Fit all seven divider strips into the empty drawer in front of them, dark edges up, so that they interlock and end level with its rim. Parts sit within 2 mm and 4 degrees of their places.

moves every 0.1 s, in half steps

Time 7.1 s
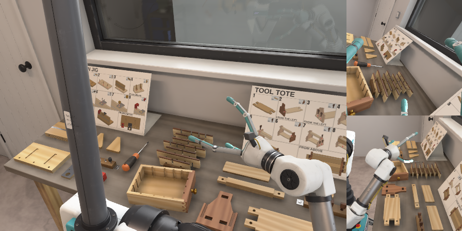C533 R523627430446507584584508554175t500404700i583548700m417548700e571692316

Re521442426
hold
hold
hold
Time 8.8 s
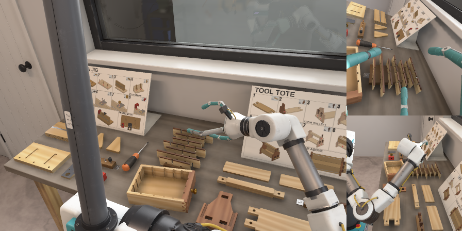C533 R512645463439542567576508565104t500443700i551529700m449529700e584670347

R434532622462480460500t500511500i490494500m510494500e465416701
R434516622459476455500t500512500i490494500m510494500e448392707
R436510618458474450500t500512500i490494500m510494500
R448512611459474448500t500512500i490494500m510494500
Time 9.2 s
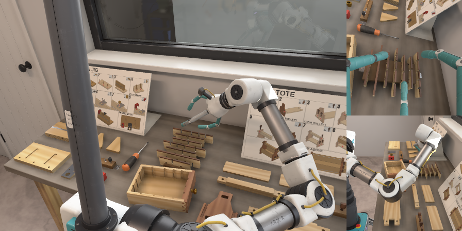C533 R503651481444569546568506573074t500458700i538522700m462522700e577656379

R459518602460474445500t500512500i489494500m511494500
R474528595461474444500t500512500i489494500m511494500
R488538592465474442500t500513500i489494500m511494500
R503548590467474443500t500513500i489494500m511494500
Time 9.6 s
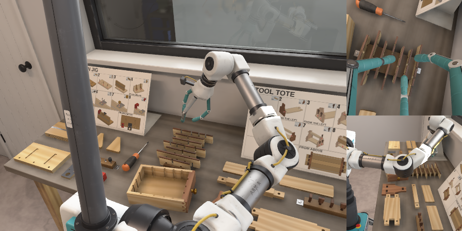C533 R500657495462590522558504582042t500475700i525514700m475514700e560637404

R515556589469474442500t500511500i489494500m511494500
R524562586473476444500i495497500m505497500
R529564578478480448500i495497500m505497500
R529556564486484457500t500505498i495497498m505497498
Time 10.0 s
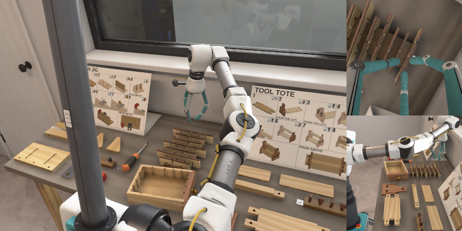C533 R505668507488599504547503588023t500484700i516509700m484509700e537623419

R525546548490488468500t500500499i497499500m503499500
R519530531495492477500t500499500
hold
R503506505500498493500
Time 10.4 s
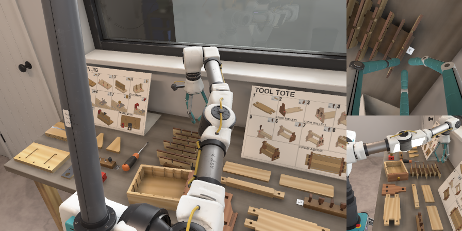C533 R509673512500600500543501590020t500484699i514509700m486509700e521619425

hold
hold
hold
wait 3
R494496494
